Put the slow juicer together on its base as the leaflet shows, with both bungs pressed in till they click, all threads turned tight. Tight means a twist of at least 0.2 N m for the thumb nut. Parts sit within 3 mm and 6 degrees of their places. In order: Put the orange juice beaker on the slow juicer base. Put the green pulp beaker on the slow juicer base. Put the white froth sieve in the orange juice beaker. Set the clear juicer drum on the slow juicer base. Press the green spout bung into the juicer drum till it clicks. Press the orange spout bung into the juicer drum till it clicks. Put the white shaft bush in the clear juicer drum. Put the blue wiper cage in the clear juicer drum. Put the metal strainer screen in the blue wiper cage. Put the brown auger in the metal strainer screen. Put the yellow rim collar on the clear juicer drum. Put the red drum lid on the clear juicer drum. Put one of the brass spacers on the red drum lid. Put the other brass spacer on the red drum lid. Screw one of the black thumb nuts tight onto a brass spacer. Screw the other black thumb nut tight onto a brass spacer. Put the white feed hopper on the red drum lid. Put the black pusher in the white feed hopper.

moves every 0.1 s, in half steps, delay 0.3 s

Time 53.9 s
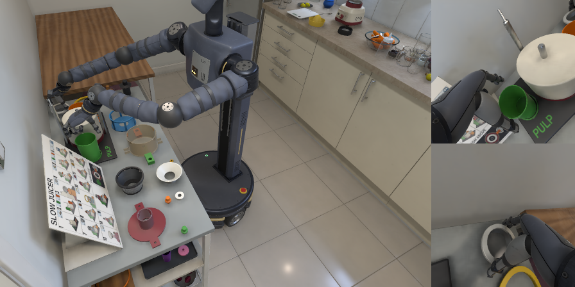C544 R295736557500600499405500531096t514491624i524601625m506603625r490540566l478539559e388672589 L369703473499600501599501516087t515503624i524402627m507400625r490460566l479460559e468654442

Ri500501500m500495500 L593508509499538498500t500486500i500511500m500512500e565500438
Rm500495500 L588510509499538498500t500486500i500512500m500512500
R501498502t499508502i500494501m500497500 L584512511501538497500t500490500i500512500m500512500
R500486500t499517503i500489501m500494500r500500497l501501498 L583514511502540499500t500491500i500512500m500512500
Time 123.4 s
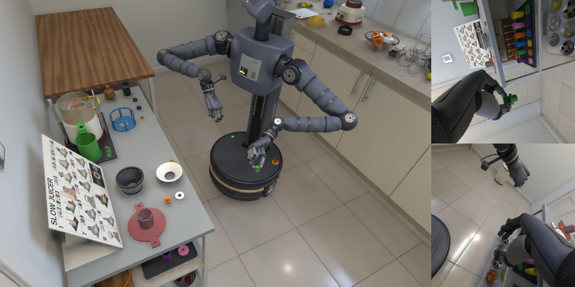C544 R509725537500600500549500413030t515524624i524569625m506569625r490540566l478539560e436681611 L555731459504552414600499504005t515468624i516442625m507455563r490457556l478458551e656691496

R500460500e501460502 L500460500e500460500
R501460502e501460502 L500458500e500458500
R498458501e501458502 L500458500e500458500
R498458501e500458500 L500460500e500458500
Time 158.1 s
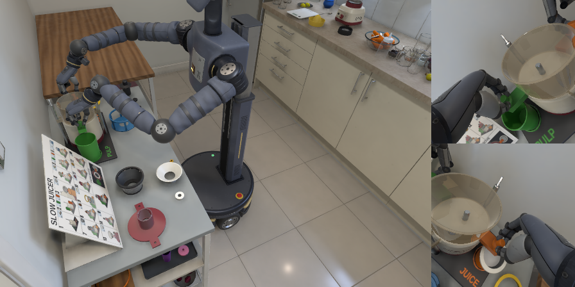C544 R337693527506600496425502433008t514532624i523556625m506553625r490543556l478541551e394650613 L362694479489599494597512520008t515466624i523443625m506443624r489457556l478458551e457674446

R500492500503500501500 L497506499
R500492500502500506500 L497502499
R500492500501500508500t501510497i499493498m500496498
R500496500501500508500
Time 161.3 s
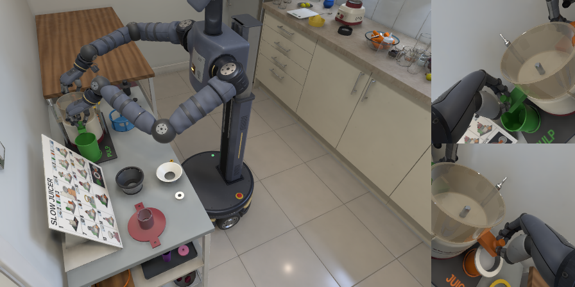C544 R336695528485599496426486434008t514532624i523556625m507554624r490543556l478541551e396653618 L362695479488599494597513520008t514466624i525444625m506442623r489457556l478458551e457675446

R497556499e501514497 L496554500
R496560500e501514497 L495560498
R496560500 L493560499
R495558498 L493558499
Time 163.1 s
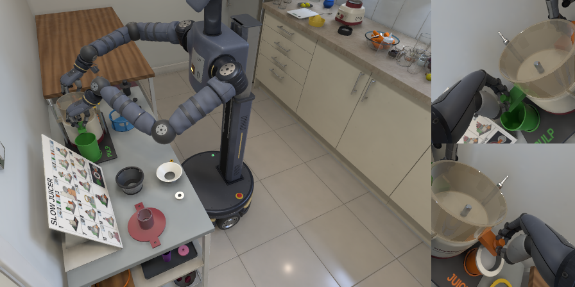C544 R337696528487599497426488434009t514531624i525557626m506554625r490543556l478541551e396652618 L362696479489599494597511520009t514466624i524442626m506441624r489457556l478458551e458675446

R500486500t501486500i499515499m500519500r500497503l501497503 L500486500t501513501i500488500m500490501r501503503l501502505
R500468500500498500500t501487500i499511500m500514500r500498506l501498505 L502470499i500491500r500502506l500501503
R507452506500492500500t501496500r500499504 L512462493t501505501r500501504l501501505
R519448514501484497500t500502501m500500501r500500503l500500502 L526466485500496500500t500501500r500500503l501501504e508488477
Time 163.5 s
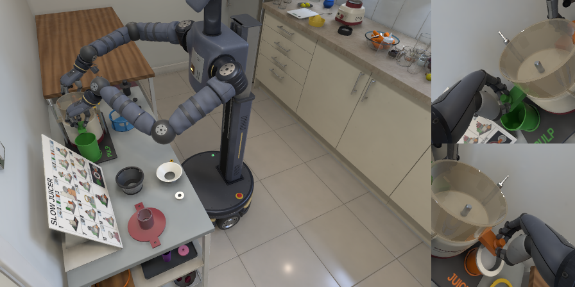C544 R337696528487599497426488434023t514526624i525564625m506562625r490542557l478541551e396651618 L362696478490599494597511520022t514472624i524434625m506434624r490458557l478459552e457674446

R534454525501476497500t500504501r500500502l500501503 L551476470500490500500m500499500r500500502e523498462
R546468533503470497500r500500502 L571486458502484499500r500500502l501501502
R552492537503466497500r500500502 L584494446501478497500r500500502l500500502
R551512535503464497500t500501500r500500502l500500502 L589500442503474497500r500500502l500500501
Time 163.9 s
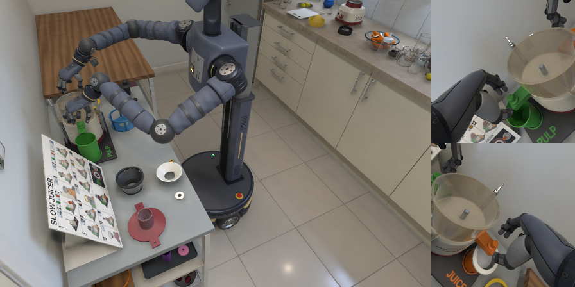C544 R339686530488599496432489427039t515519624i524572625m506573625r490541562l479539556e397647623 L366689476490599494597511522036t515479624i524428625m506428625r490460562l479461558e459672441

R545528531503464497500r500500502 L589506442504472498500r500500502
R541536526503464497500r500500502 L588510440503470497500
R539540521503464497500l501499500 L587516438503466497500
R536542520503464497500e513502516 L584522437503466497500e565514463
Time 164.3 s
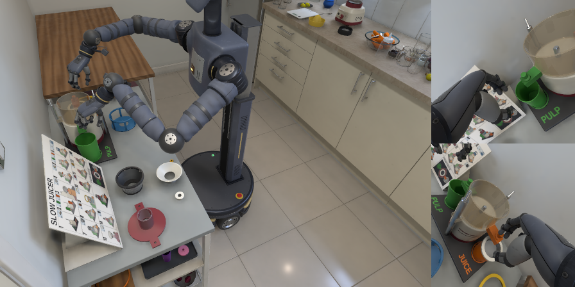C544 R350685538491599496453492412037t515521625i524572625m506572626r490541564l478540559e403647632 L385687465491599495592510538036t515479624i524428625m506428625r490460565l478461559e471677431

R536544520505464496500 L583530440501464497500
R535544518505464496500 L583534440501464497500
R537546517503464497500 L583540444503464497500
R536546520503464497500 L582544447503462497500
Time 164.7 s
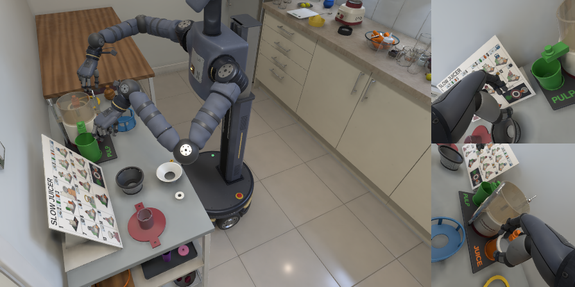C544 R359694543494600496478495403036t515521625i524572625m506572626r490540566l479539559e406648636 L403691452494600495580508560036t515479624i524428625m506428625r490460566l479461559e486681424

R538546519503464497500 L584546452503462497500
R541548520503466497500 L584548457504464498500
R544550523504466498500 L585550459504466498500e583506487
R547546524504468498500 L586552462503466497500e582500488
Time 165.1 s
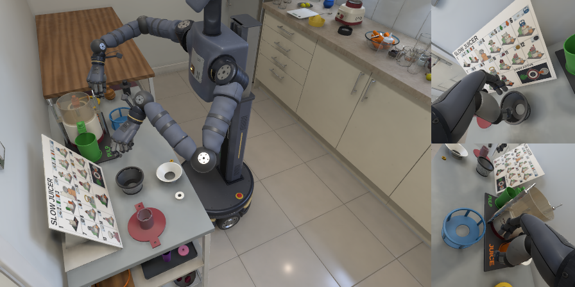C544 R367704547497600498505498400036t515521625i524572625m506572626r490540566l479539559e407651637 L422700440496600496560506580036t515479624i524428625m506428625r490460566l479461559e502686420

R541536520503476497500 L586552467503466497500e579498493
R528524515501486497500 L584552468501468497500e583494496
R515512509 L587554469501470497500e585484495
R505504502500498500500 L587554470504472498500
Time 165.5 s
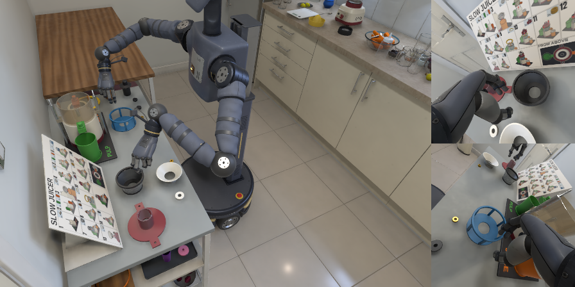C544 R377714552499600500529500404036t515521625i524572625m506572626r490540566l479539559e409654639 L441711432498600498537503593036t515479624i524428625m506428625r490460566l479461559e521686418

L584550472502476499500
R500500500 L575544473501480497500
L557532481501486497500
L538520487502490499500
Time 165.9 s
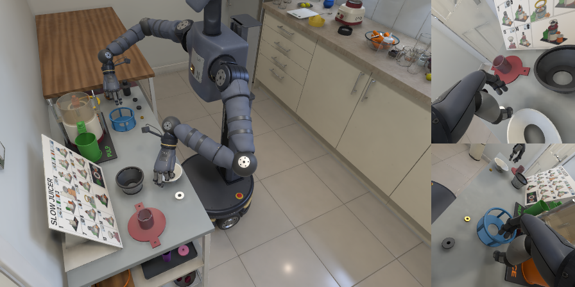C544 R379717553500600500534500406036t515521625i524572625m506572626r490540566l479539559e410654640 L460723425499600500516501599036t515479624i524428625m506428625r490460566l479461559e540681417

L518510492
L506504498
hold
hold
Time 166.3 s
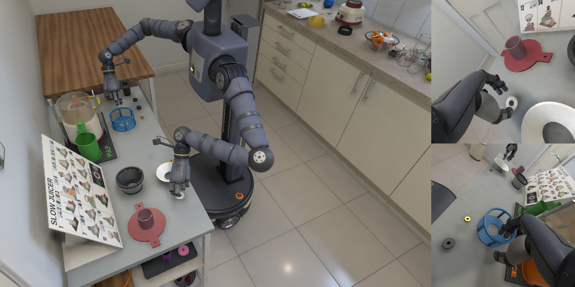C544 R379717553500600500534500406036t515521625i524572625m506572626r490540566l479539559e410654640 L471729421500600500506500600036t515479624i524428625m506428625r490460566l479461559e548675416

Lt500504500i500495500m500495500
Lt500508500i500492500m500492500
hold
hold
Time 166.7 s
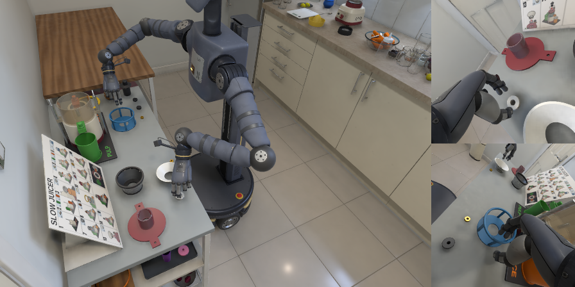C544 R379717553500600500534500406036t515521625i524572625m506572626r490540566l479539559e410654640 L471729421500600500506499600037t515479624i524427625m506427625r490460566l479461559e548675416

hold
hold
L500502500
L502514499
L504526500498500501500
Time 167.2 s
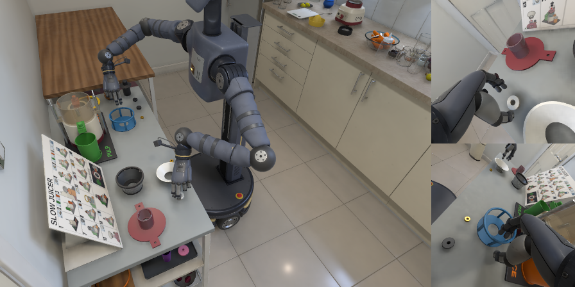C544 R379717553500600500534500406036t515521625i524572625m506572626r490540566l479539559e410654640 L471729421500600500506499600051t515487624i524420625m506420625r490460566l479461559e548675416

L504536500
L503542501
L502536499
L500526500
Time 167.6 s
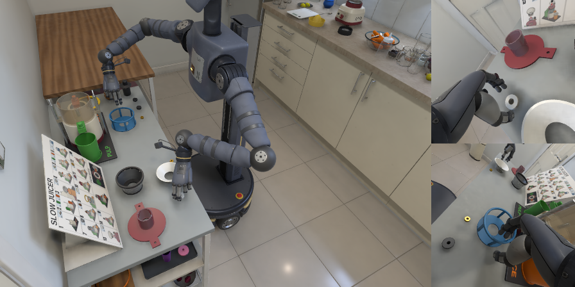C544 R379717553500600500534500406036t515521625i524572625m506572626r490540566l479539559e410654640 L472734421500600500506500600051t515487624i524420625m506420625r490460566l479461559e548677417

hold
L501508502
hold
hold
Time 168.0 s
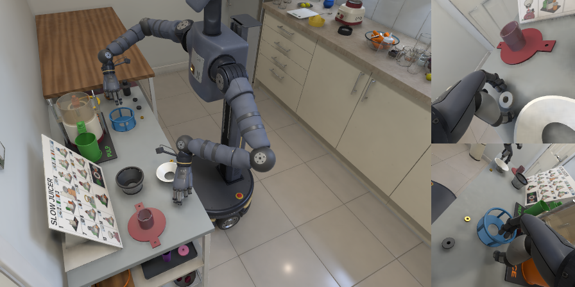C544 R379717553500600500534500406036t515521625i524572625m506572626r490540566l479539559e410654640 L472739421500600500506500600051t514486624i524420625m506420625r490460566l479461559e549679419

L502504499499500498500t501494500i500505500m500504500
L500500500
L500500500i500505500m500504500
Lt500496500i500505500m500504500
Lt500496500i500505500m500504500
Li500505500m500504500
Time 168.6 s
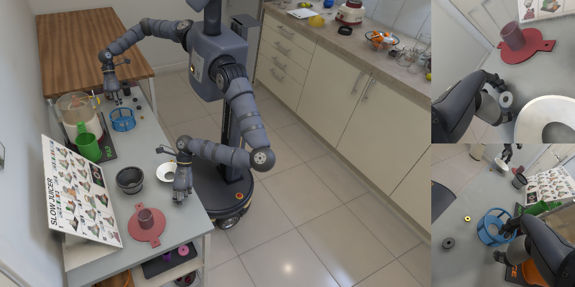C544 R379717553500600500534500406036t515521625i524572625m506572626r490540566l479539559e410654640 L472739421500600500506500600044t515483624i524424625m506423625r490460566l479461559e548679419

Lt500496500i500505500m500504500
Lt500496500i500505500m500504500
Lt500496500i500505500m500504500
L500498500t500501500i500501500m500504500
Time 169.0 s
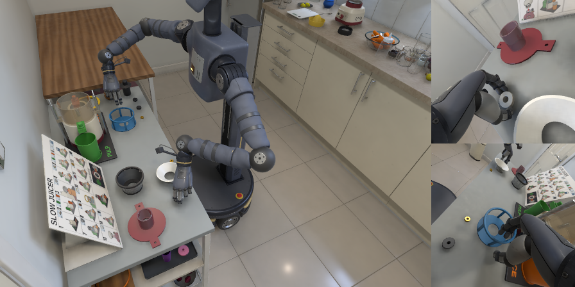C544 R379717553500600500534500406036t515521625i524572625m506572626r490540566l479539559e410654640 L472739421500600500506500600037t515480624i524429625m506428625r490460566l479461559e548679419

L500486500t500501500m500504501
L498470501t500498499i499502499m500499500
L489450505t501492499i499504499m500500499
L473436513t501487498i499506499m500502498r500500497l501500497e470504491
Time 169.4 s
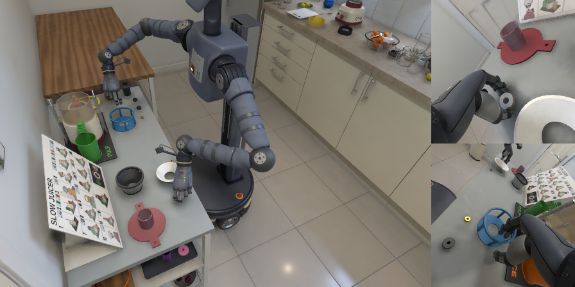C544 R379717553500600500534500406036t515521625i524572625m506572626r490540566l479539559e410654640 L472739421500600500506500600033t515480625i524432626m506432625r490460566l479461559e548679419

L452428526500506500500m500504499
L438426532500512500500i499507499r500500497
L436436535502514499500i499508498m500505499r500500497l501500497e419518492
L440450533502516499500t501489498e418472469
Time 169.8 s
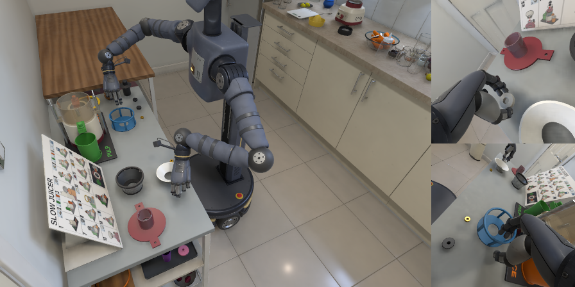C544 R379717553500600500534500406036t515521625i524572625m506572626r490540566l479539559e410654640 L468727423500600499506501600031t515478624i524432626m506432625r490460564l479461558e542680417

L442454533500518500500r500500497e418442458
L435448536500524500500r500499497l500500498e412438465
L424442542500528500500e407446478
L418440549501532502500e405460496
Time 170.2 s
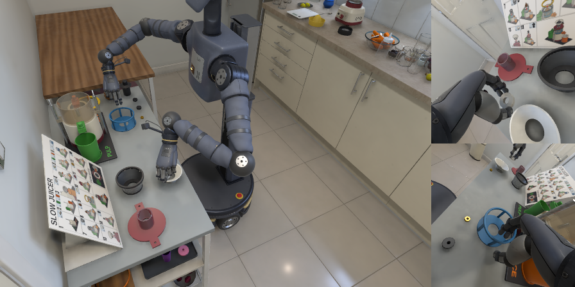C544 R379717553500600500534500406036t515521625i524572625m506572626r490540566l479539559e410654640 L454714431501600500518500598030t515478624i524433626m506433625r490460561l479461555e523677412

L416442552501534502500r500499498l500499498e410462502
L416444552500536500500e414448501
L418446553500536500500e417432504
L417448556501536502500r499499499l500499499e423424508
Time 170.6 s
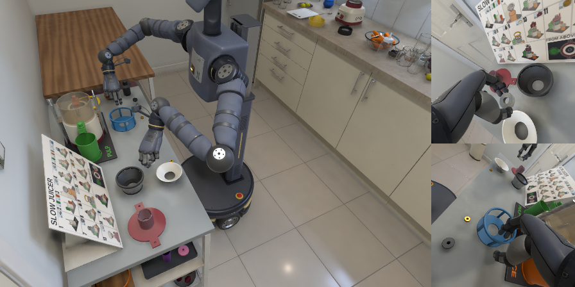C544 R379717553500600500534500406036t515521625i524572625m506572626r490540566l479539559e410654640 L438702440500600499539501592030t515478624i524433626m506433625r490460558l479461553e503667410

L418450558503536501500e429436516
L418452558502536499500e433458526
L416454558501538502500r500498499l500499500e436474533
L417456560501538502500e437476537
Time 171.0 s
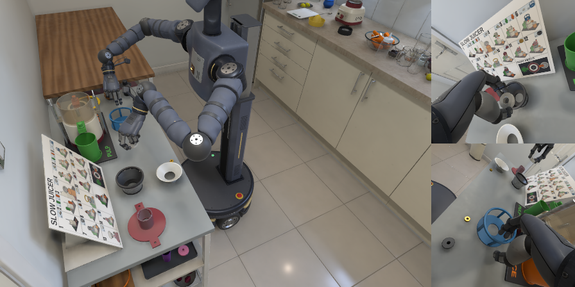C544 R379717553500600500534500406036t515521625i524572625m506572626r490540566l479539559e410654640 L419690452500600499562501578030t515478624i524433626m506433625r490459556l478459551e485652412

L417460562501536502500e439478540
L416462563501534502500e440478544
L416468563501532502500
L414472564501530502500
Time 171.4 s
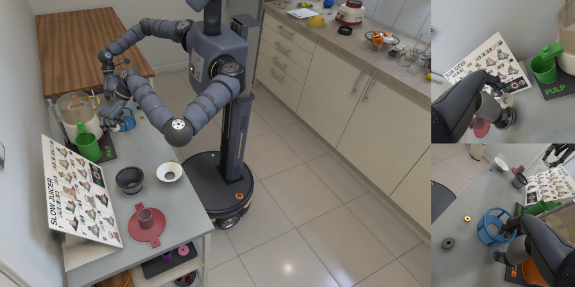C544 R379717553500600500534500406036t515521625i524572625m506572626r490540566l479539559e410654640 L401681465501600499582500558030t515478624i524433626m506433625r490457556l478458551e471646420

L413478566501530502500
L413486566501528502500
L413496566501522502500
L411508567501516502500e449492582
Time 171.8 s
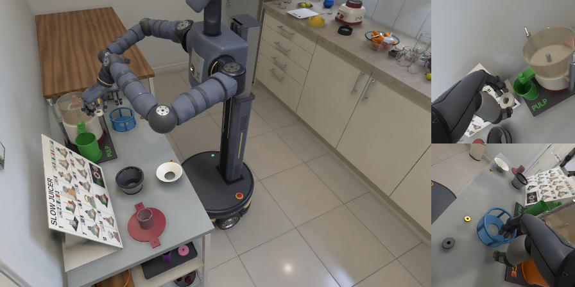C544 R379717553500600500534500406036t515521625i524572625m506572626r490540566l479539559e410654640 L382674479501600499593500536030t515478624i524433626m506433625r490457556l478458551e457643432

L412520564501510502500e452494589
L420536559e460496588
L434548549e469486578
L457546531e482488551
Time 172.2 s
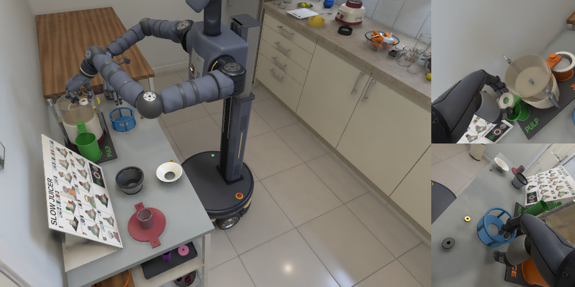C544 R379717553500600500534500406036t515521625i524572625m506572626r490540566l479539559e410654640 L362674494501600499598499521030t515478624i524433626m506433625r490457556l478458551e446640450

L479538513e495506524
L494522502e499510507
L499508498
hold
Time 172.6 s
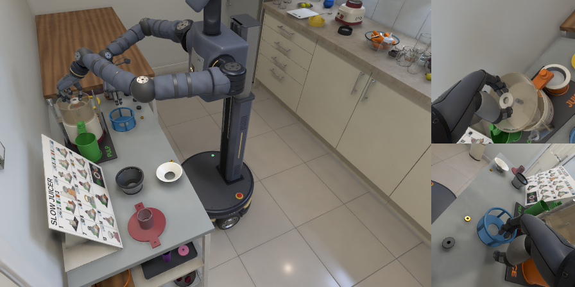C544 R379717553500600500534500406036t515521625i524572625m506572626r490540566l479539559e410654640 L350682503500600499598500520030t515478624i524433626m506433625r490457556l478458551e441639463

hold
hold
L500502500
L500516500504500498500
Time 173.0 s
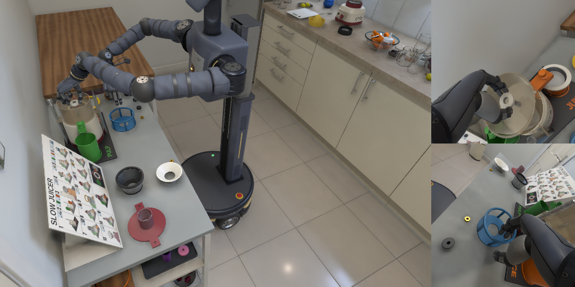C544 R379717553500600500534500406036t515521625i524572625m506572626r490540566l479539559e410654640 L349684503500600500598500520030t515478624i524433626m506433625r490457556l478458551e441640463

L498532501506500498500
L496538500506500500500
L497532499
L499526498
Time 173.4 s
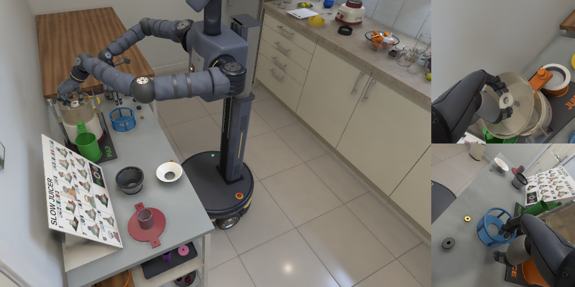C544 R379717553500600500534500406036t515521625i524572625m506572626r490540566l479539559e410654640 L349688503501600502598499521030t515478624i524433626m506433625r490457556l478458551e441642463

L502518499
L503510501
hold
hold
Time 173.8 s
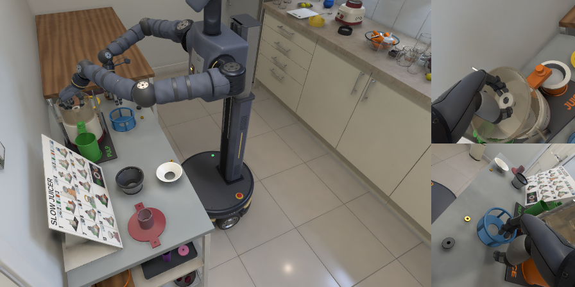C544 R379717553500600500534500406036t515521625i524572625m506572626r490540566l479539559e410654640 L349694503500600503598499520030t514478624i524433626m506433625r490457556l478458551e441645463

L501500502t503488498
L501502502
L500514500
L500526500
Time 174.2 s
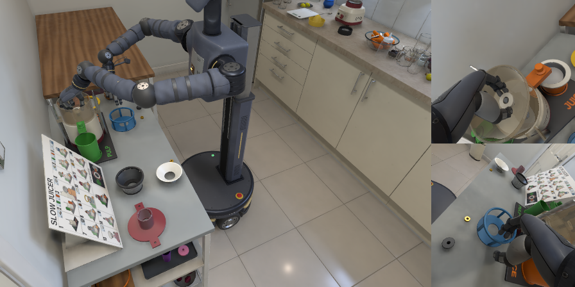C544 R379717553500600500534500406036t515521625i524572625m506572626r490540566l479539559e410654640 L349694503500600503598499520030t514478624i524433626m506433625r490457556l478458551e441646463

L501528502
L501524502
hold
hold
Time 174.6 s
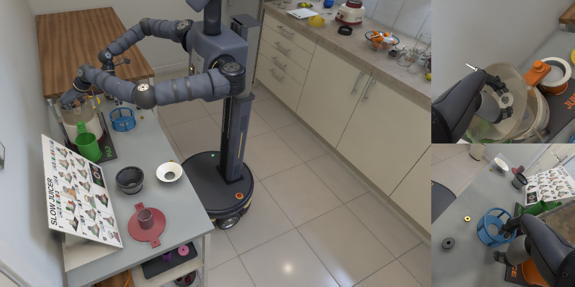C544 R379717553500600500534500406036t515521625i524572625m506572626r490540566l479539559e410654640 L349699503500600503598499520030t515478624i524433626m506433625r490457556l478458551e442648464

L500502500
hold
Lt501491498i499505499m500503499
Lt500497500i500502500m500501500
Lt500501500i500499500m500499500
Lt500502500i500498500m500498500
Lt500503500i500496500m500496500
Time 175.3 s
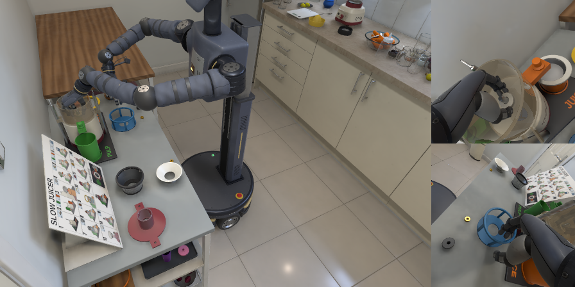C544 R379717553500600500534500406036t515521625i524572625m506572626r490540566l479539559e410654640 L349700503500600503598499520030t515478624i524433625m506433625r490457556l478458551e442649464

Lt501504500i500495500m500495500
Lt500508500i500486500m500488500r500502504l501502502
Lt500505500i500485500m500487501l500501503
Li500487499m500488500r500502507l501502506
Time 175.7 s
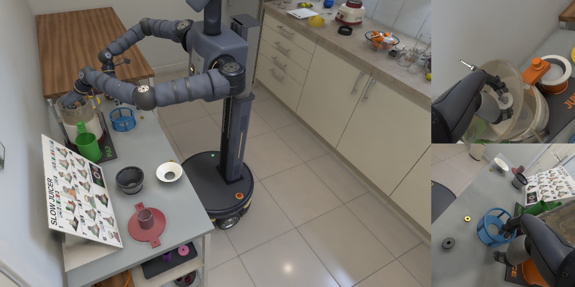C544 R379717553500600500534500406036t515521625i524572625m506572626r490540566l479539559e410654640 L349700503500600503598499520036t515481625i524431625m506430625r490457556l478458551e442649464

Li500494499m500492500r500500504l500501503
L499498498i500502500m501494500r500500502l501502503
L499484498i500504501r500500502l501501503
L499464498500502500500i500504501m501497501e500476494
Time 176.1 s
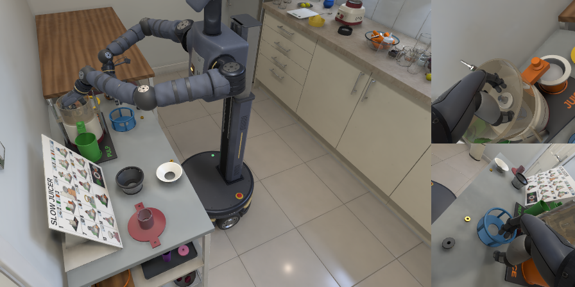C544 R379717553500600500534500406036t515521625i524572625m506572626r490540566l479539559e410654640 L349700503500600503598499520055t515487625i524415625m506418625r490459561l478460555e442649464

L505434496500512500500r500500502e499462483
L513412490500522500500i500501500m500499501r500500502e504456468
L530408483500528500500m499503500e517456446
L548416476498532501500m499505500r500501501e526466431
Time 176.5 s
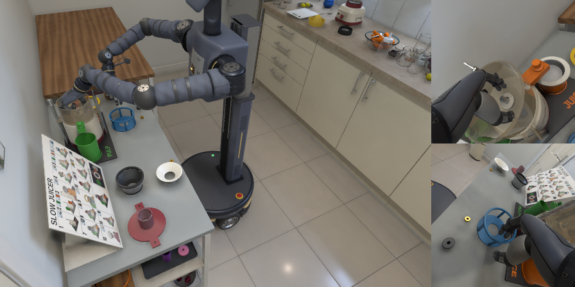C544 R379717553500600500534500406036t515521625i524572625m506572626r490540566l479539559e410654640 L349695503500600503598499519055t515487625i524419626m507415625r490459564l479462559e442645462

L567436468498534501500r500501501e536482418
L580460463500536500500e549496408
L585490460500538500500e554510411
L583512466499538498500
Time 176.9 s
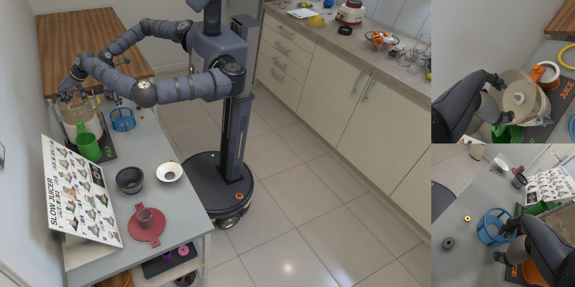C544 R379717553500600500534500406036t515521625i524572625m506572626r490540566l479539559e410654640 L357677499500600502600500497053t515487625i524419626m506418626r490459566l479461559e447638447

L578534479499538498500
L569552495500538500500
L555566514500538500500
L543572532499538498500
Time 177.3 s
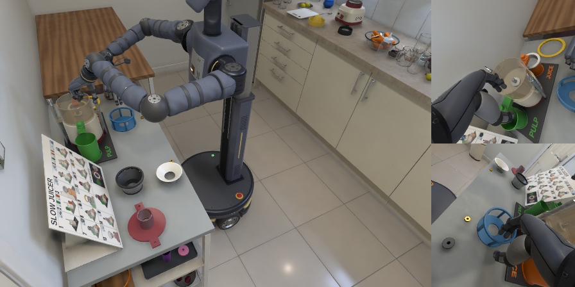C544 R379717553500600500534500406036t515521625i524572625m506572626r490540566l479539559e410654640 L375675492500600501595500470053t515487625i524419626m506419626r490460566l479461559e459642430

L534576546499538498500
L529576555500538500500e495542515
L526576563500536500500e487538525
L526578567500534500500e484540530
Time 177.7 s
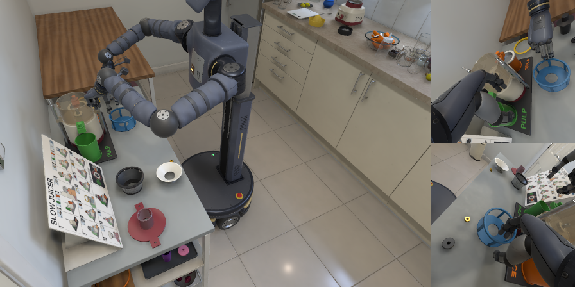C544 R379717553500600500534500406036t515521625i524572625m506572626r490540566l479539559e410654640 L386690496500600500582500443053t515487625i524419626m506419626r490460566l479461559e463652427

L526574567500532500500
L523566562501526502500
L522548547501516502500
L521530530500508500500
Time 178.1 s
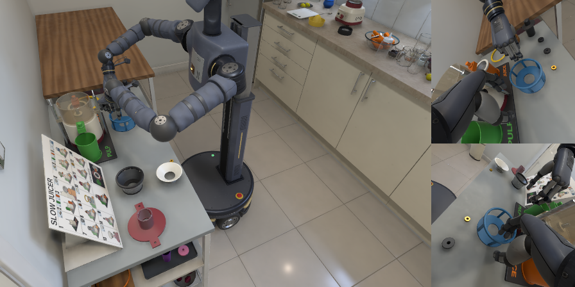C544 R379717553500600500534500406036t515521625i524572625m506572626r490540566l479539559e410654640 L392707510501600500564500423053t515487625i524419626m506419626r490460566l479461559e460660434

L514514514
hold
hold
hold
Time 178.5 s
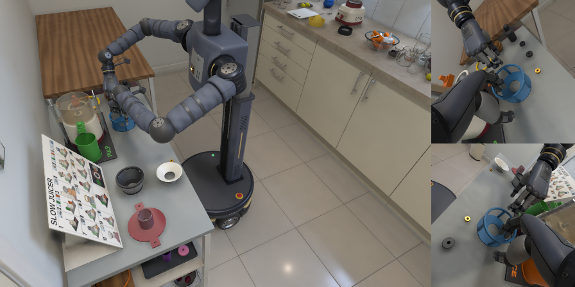C544 R379717553500600500534500406036t515521625i524572625m506572626r490540566l479539559e410654640 L396716519500600500555500417053t515487625i524419626m506419626r490460566l479461559e459665437

Rt500492500i500508500m500508500 Lt500501500i500499500m500499500
Rt500491500i500510500m500510500
hold
hold
hold
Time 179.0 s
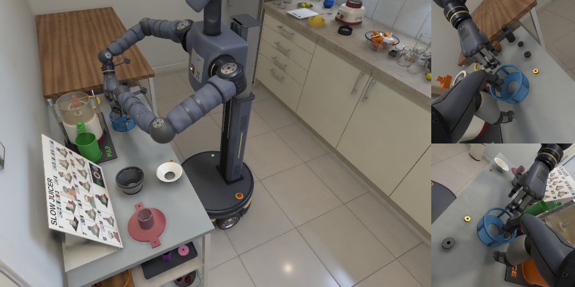C544 R379717553500600500534500406043t515518625i524576625m506576626r490540566l479539559e410654640 L397716519500600500555500417053t515487625i524419626m506419626r490460566l479461559e459665437

hold
R500510500 L500512500
R502530499 L500532500
R503544501502498499500 L500544500
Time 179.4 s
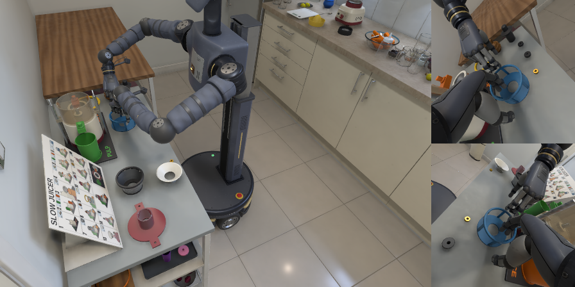C544 R379717553500600500534500406055t515512625i524582625m506582626r490540566l479539559e410654640 L397716519500600500555500417054t515488625i524419626m506418626r490460566l479461559e459665437

R500542500 L500544500
R500530500500500500500 L500532500
R500514500 L500514500
L502502499
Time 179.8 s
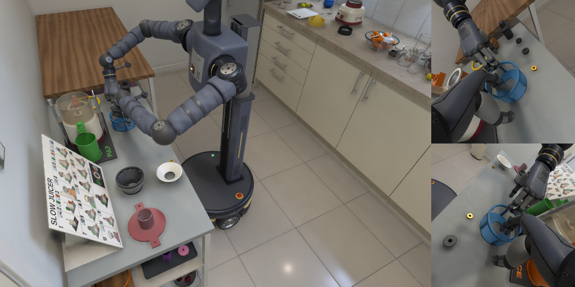C544 R380725553500600501534500406055t515512625i524582625m506582626r490540566l479539559e409657638 L397724519500600500555500417054t515488625i524419626m506418626r490460566l479461559e460670438

hold
hold
R499498507 L504500494
R496498512 L506500489
R495500513 L508500488
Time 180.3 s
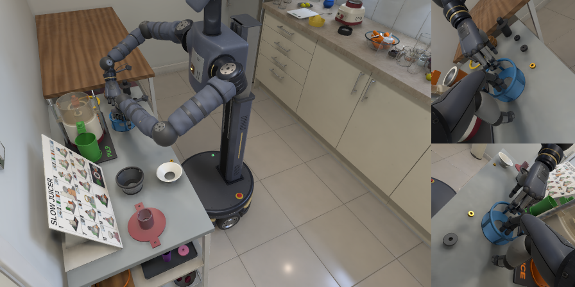C544 R380726553500600500534500406055t515512625i524582625m506582626r490540566l479539559e409657638 L397726519500600500555500417054t515488625i524419626m506418626r490460566l479461559e460670439

R496500512 L507498491
R498500510 L505500491
R497500508 L505500491
Ri499498500 Lm500502499
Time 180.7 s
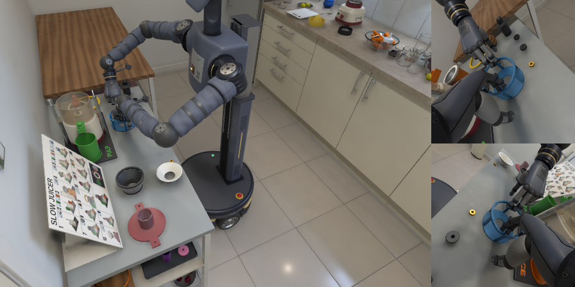C544 R379726555500600500534500406055t515512625i524582625m506582626r490540566l479539559e410657639 L398726517500600500555500417054t515488625i524418626m506418626r490460566l479461559e462670437

R498498505i499496500m500496499 L503498497m500504499
R497488503i499495500m500495499 L501488497500498500500i500504500m500505499e498486494
R499472503m500494499 L501472497i500505500m500506499
R499452503i499494500m500494499 L500452496i500506499
